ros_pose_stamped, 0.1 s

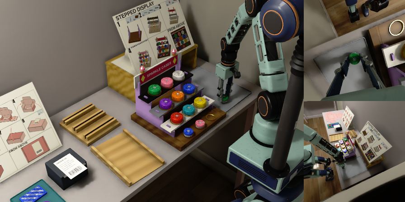R 398 -230 46, 0 0 -100, 12 99 0, 39. Base. Camera -464 1112 1206, 56 -56 -61, -71 -70 -1
pose: {position: {x: 0.3979, y: -0.2303, z: 0.0461}, orientation: {x: -0.058, y: -0.998, z: 0.002, w: 0.002}}
gripper: {position: 0.0393}
base: {forward: 0.0000, left: 0.0000, turn_left: 0.000}

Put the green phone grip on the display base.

pose: {position: {x: 0.3916, y: -0.2253, z: 0.0731}, orientation: {x: -0.058, y: -0.998, z: 0.002, w: 0.002}}
gripper: {position: 0.0364}
